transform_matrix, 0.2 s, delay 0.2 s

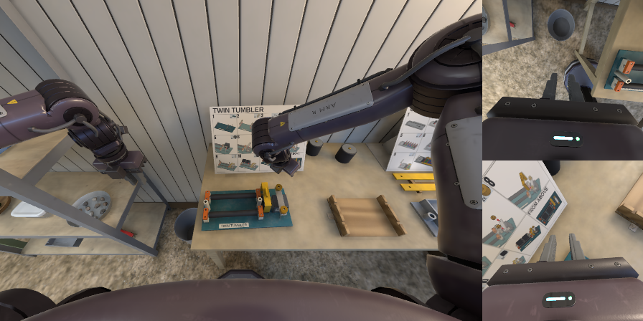R 516 -179 130, 36 -43 -83, -77 -64 0, 24. L 421 341 176, 0 0 -100, 5 -100 0, 20. Base. Head 0 50. Camera 133 3 626, 64 0 -77, 0 -100 0
right matrix: 0.532 -0.765 0.362 0.516 -0.636 -0.644 -0.426 -0.179 0.559 -0.004 -0.829 0.130; gripper: 0.024
left matrix: 0.999 0.051 0.001 0.421 0.051 -0.999 -0.002 0.341 0.001 0.002 -1.000 0.176; gripper: 0.020
base: 0.000 0.000 0.000
head: 0.000 0.871

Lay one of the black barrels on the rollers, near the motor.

right matrix: 0.528 -0.507 0.681 0.575 -0.315 -0.862 -0.398 -0.232 0.789 -0.005 -0.615 0.134
left matrix: 0.999 0.051 0.001 0.421 0.051 -0.999 -0.001 0.341 0.001 0.001 -1.000 0.177
head: 0.001 0.872
